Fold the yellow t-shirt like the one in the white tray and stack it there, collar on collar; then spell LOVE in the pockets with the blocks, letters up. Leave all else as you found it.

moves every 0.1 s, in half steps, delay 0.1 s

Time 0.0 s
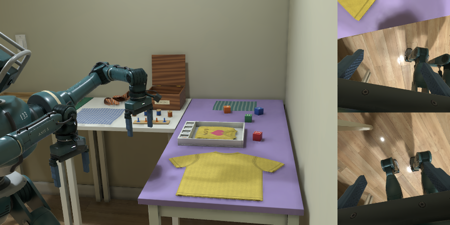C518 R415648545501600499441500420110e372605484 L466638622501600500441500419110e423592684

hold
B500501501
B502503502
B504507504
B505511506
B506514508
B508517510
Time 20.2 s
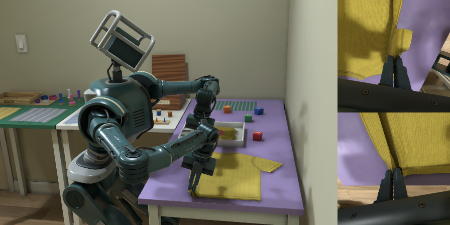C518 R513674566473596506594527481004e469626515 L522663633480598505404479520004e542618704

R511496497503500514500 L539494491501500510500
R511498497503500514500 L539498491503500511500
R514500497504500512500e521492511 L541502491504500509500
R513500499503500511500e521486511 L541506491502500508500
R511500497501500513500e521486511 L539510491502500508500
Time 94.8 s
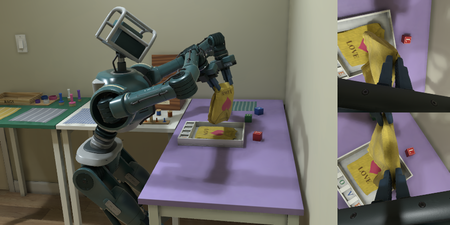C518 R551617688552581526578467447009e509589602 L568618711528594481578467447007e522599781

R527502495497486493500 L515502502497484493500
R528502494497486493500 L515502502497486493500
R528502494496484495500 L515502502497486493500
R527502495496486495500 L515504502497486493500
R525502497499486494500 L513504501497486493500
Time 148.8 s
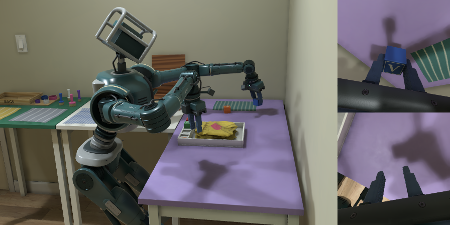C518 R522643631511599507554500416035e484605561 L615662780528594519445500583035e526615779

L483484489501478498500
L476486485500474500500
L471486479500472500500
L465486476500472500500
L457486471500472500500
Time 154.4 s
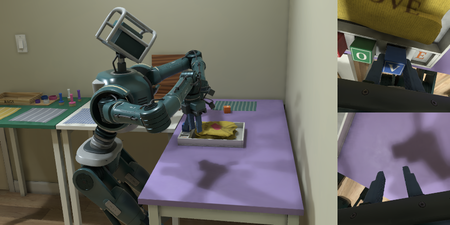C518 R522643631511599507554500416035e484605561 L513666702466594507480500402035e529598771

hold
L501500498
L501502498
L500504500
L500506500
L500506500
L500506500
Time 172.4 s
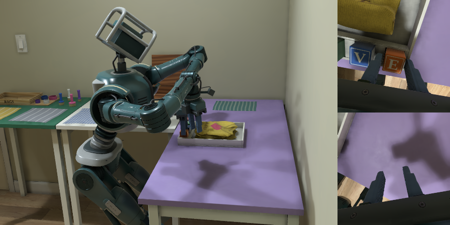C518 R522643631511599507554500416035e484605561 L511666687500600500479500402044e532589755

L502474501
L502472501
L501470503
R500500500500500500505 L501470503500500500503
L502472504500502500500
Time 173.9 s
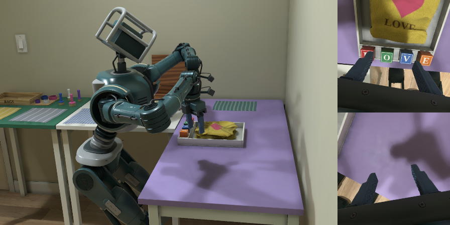C518 R522643631511599508554500416069e484605561 L525644712500600499467500406080e517590784

R500500500500500500506 L547482579500508500507
L545486575501508498500
R500500500500500500506 L541488570503508499504
L540492565503506499500
R500500500500500500506 L538494559500506500500e473512521
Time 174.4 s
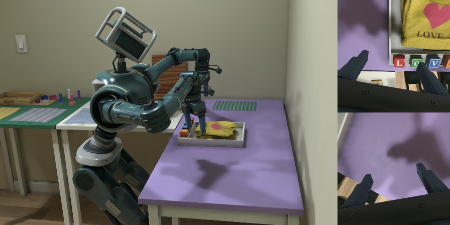C518 R522643631511599508554500416084e484605561 L537640733500600500459500409094e505598798

L537494558500506500500
R500500500500500500507 L536494556501506498505
L536496556503504499500
R500500500500500500506 L534496555502504501503
L535496553500506500500
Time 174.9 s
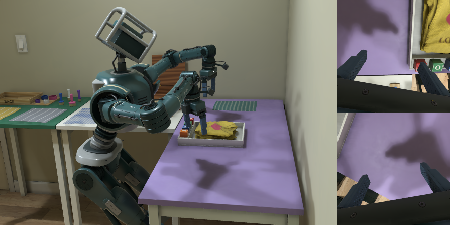C518 R522643631511599508554500416102e484605561 L547639749500600500454500411102e499602803

R500500500500500500506 L535496550
L533496549500504500500
L530498547500506500505
L529498544
L530498542501504498500
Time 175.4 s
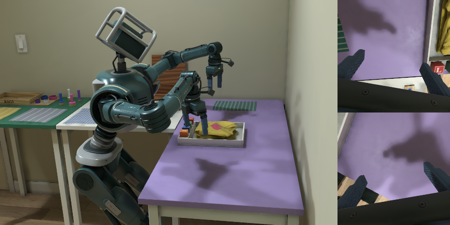C518 R522643631511599508554500416110e484605561 L556638763500600499450499413107e497604804

L528498539
L526500538502502501503
L525500535502504501500
L521500530e501494498
L513498517e498492499
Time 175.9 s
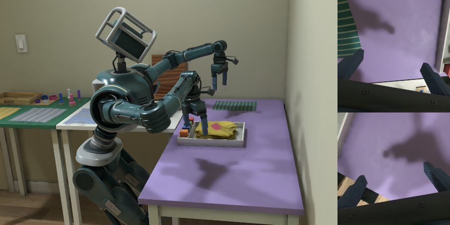C518 R522643631511599508554500416110e484605561 L563638774499600500447500415110e498604803

L504498505
L500500500
hold
hold
hold
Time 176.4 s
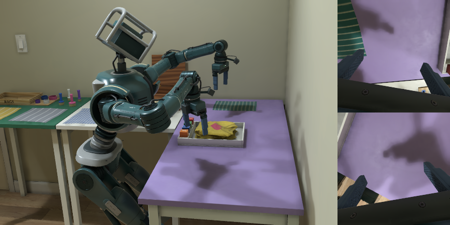C518 R522643631511599508554500416110e484605561 L564637775500600500447500415110e498603803

hold
hold
hold
hold
hold
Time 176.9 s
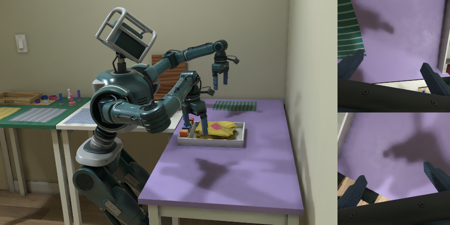C518 R522643631511599508554500416110e484605561 L564638775500600500447500415110e498603803

done
